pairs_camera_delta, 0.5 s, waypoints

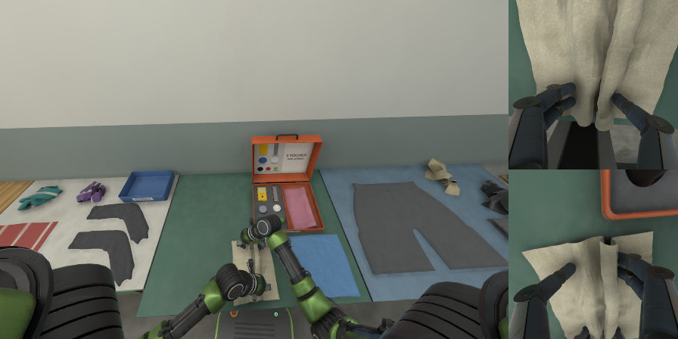R -14 361 799, 1 67 75, 100 -5 3, 53, tips 0 -34 145, 12 35 146, -12 36 146. L -2 487 686, 0 67 74, 100 -4 4, 52, tips 0 36 145, 12 -33 146, -12 -33 146. Base. Camera 852, 0 -67 -74

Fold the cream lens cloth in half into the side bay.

R: position x=-10 y=+2 z=+1 rotation rx=-0.1 ry=+0.2 rz=-0.2 grip=-2 thumb thumb_x=+0 thumb_y=+1 thumb_z=+0 index index_x=+0 index_y=-2 index_z=+0 middle middle_x=+0 middle_y=-3 middle_z=+0 | L: position x=-12 y=+3 z=+2 rotation rx=-0.1 ry=-0.1 rz=+0.2 grip=-3 thumb thumb_x=+0 thumb_y=-3 thumb_z=+0 index index_x=+0 index_y=+0 index_z=+0 middle middle_x=+0 middle_y=+0 middle_z=+0 | base forward=+0 left=+0 turn_left=+0.0
